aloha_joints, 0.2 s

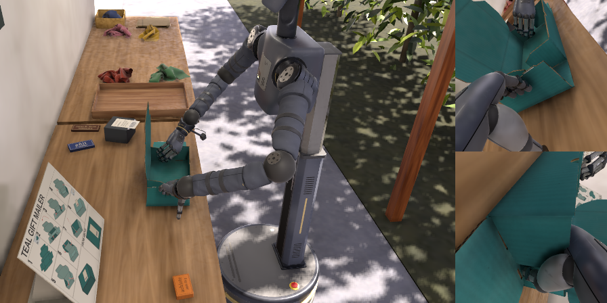R joints 21 42 -63 97 18 -18 -33, 497 -123 20, 71 -5 -71, 8 100 0, 0, tips 13 41 123, 21 55 125, 4 53 125, -13 51 122, -28 50 109. L joints 39 59 -70 87 119 -40 -89, 478 248 61, 17 -15 -97, -15 97 -18, 96, tips 15 12 123, 21 -101 125, 4 -105 125, -12 -107 122, -28 -104 102. Torso joints 809. Base. Camera 565 1479 1062, -18 -83 -53, -98 19 5
[0.687, 1.028, -1.216, 1.512, 2.074, -0.695, -1.561, 1.00, 0.015, 0.012, 0.123, 0.021, -0.101, 0.125, 0.004, -0.105, 0.125, -0.012, -0.107, 0.122, -0.028, -0.104, 0.102, 0.366, 0.741, -1.094, 1.694, 0.309, -0.310, -0.578, 0.00, 0.013, 0.041, 0.123, 0.021, 0.055, 0.125, 0.004, 0.053, 0.125, -0.013, 0.051, 0.122, -0.028, 0.050, 0.109, 0.809, 0.000, 0.000, 0.000]

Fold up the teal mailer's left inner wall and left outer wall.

[0.792, 0.993, -1.353, 1.591, 1.834, -0.617, -1.268, 1.00, 0.015, 0.011, 0.123, 0.021, -0.097, 0.126, 0.004, -0.107, 0.125, -0.013, -0.107, 0.122, -0.028, -0.104, 0.102, 0.356, 0.727, -1.096, 1.653, 0.298, -0.289, -0.583, 0.00, 0.017, 0.059, 0.117, 0.020, 0.045, 0.121, 0.005, 0.048, 0.123, -0.012, 0.049, 0.120, -0.027, 0.050, 0.109, 0.808, 0.000, 0.000, 0.000]
